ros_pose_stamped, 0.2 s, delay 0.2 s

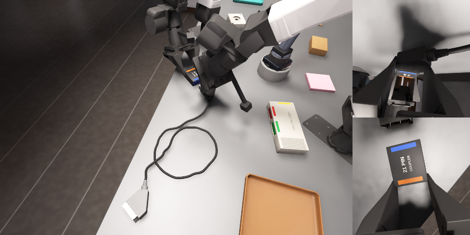R 249 -150 18, 2 47 -88, 100 -6 -1, 49. L 252 -35 27, -3 -57 -82, 100 -6 0, 46. Camera 583 303 485, -31 -52 -80, -85 53 -1
right_pose: {position: {x: 0.2486, y: -0.1501, z: 0.0179}, orientation: {x: -0.707, y: -0.664, z: -0.173, w: 0.172}}
right_gripper: {position: 0.0493}
left_pose: {position: {x: 0.2517, y: -0.0354, z: 0.0268}, orientation: {x: 0.694, y: 0.654, z: -0.219, w: 0.206}}
left_gripper: {position: 0.0460}

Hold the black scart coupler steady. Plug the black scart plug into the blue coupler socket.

right_pose: {position: {x: 0.2485, y: -0.1503, z: 0.0179}, orientation: {x: -0.707, y: -0.664, z: -0.172, w: 0.172}}
right_gripper: {position: 0.0393}
left_pose: {position: {x: 0.2531, y: -0.0388, z: 0.0241}, orientation: {x: 0.691, y: 0.655, z: -0.222, w: 0.213}}
left_gripper: {position: 0.0360}
